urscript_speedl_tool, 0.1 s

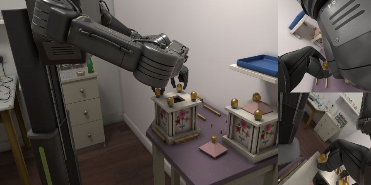R 54 375 930, 0 100 0, -60 0 80, 19, tips 12 17 105, 13 61 105, 5 36 62, -8 34 55, -18 33 50. L 149 375 971, -1 100 0, -85 0 53, 19, tips 13 -17 105, 12 -61 106, 5 -36 62, -8 -34 56, -18 -33 50. Base. Camera 555, -2 37 93, 100 6 0

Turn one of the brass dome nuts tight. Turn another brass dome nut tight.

speedl(in_tool([0.000, 0.000, 0.000, 0.00, 0.00, 0.00]), a=5) # right
rq_move(196) # right
set_thumb([0.000, 0.000, 0.000]) # right
set_index([0.000, 0.000, 0.000]) # right
set_middle([0.000, 0.000, 0.000]) # right
set_ring([0.000, 0.000, 0.000]) # right
set_little([0.000, 0.000, 0.000]) # right
speedl(in_tool([-0.006, 0.000, 0.001, 0.00, 0.00, 0.00]), a=5) # left
rq_move(195) # left
set_thumb([0.000, 0.000, 0.000]) # left
set_index([0.000, 0.000, 0.000]) # left
set_middle([0.000, 0.000, 0.000]) # left
set_ring([0.000, 0.000, 0.000]) # left
set_little([0.000, 0.000, 0.000]) # left
set_base([0.000, 0.000, 0.00])
